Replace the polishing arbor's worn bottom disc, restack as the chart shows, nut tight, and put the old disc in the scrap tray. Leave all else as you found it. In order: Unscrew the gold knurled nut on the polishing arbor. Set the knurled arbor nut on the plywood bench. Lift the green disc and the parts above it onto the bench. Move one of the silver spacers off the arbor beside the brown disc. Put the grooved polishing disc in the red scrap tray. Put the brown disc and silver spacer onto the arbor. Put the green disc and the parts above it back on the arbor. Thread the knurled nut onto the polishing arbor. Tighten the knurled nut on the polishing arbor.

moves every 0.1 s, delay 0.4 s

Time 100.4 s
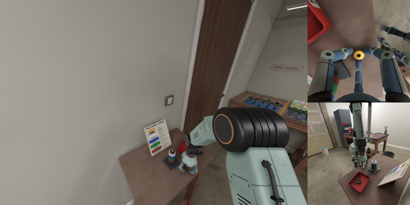C527 R552674350500600500479500402032t500475646i521512646m480512646e551542297

Rt500505500i499499500m504498500
Rt500503498i496498498m504498498
Rt500507496i490494495m510494495
Rt500511494i484491491m515491491
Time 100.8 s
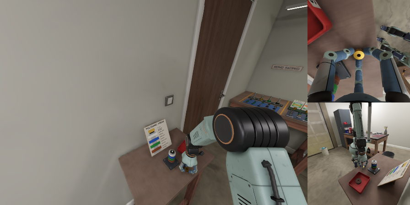C527 R552674350500600500479500402025t500480647i518510647m482510647e551542297

Rt500512494i484491491m515491491
hold
hold
R500490500
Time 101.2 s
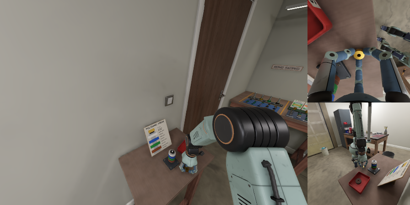C527 R552674350500600500479500402022t500481646i517510646m484510646e551542297

R499478500m514491492
R498465500
R495456502500499500500
R490454506500498500500
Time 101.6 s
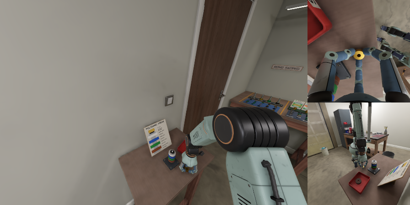C527 R552672350500600500479500402021t500482646i517509646m484510646e551541296

R483457510499497500500
R474464515499495500500
R466474520500494501500
R463483521500493501500
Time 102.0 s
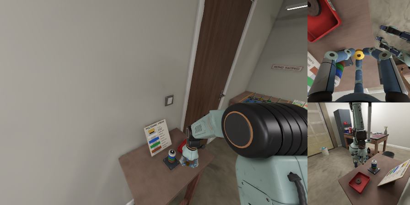C527 R550655351500600501480501402021t500482646i517509646m484509646e550533287

R465490520500493500500
R475499515500495500500
R486505509500497500500
R494504504
